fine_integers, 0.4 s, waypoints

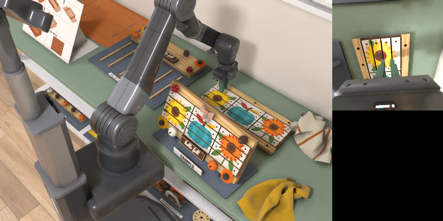R 608 41 78, 0 -1 -100, 99 14 0, 14. Base. Camera -300 -776 1229, 41 55 -73, 79 -61 -2
60778,4062,7807,20541,23672,-47,1387,0,0,0

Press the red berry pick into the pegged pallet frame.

60685,10179,10064,20639,23570,21,4186,-11,-2,-1
